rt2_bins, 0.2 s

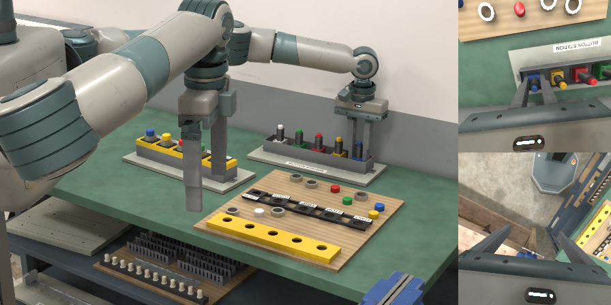R 492 -168 312, 0 0 -100, 0 100 0, 128. L 663 656 40, 1 1 -100, -95 30 -1, 28. Base. Camera 807 -1221 820, -24 89 -38, 97 25 0

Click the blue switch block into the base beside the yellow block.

0 128 128 128 128 128 128 0 128 127 124 128 128 128 255 128 128 128
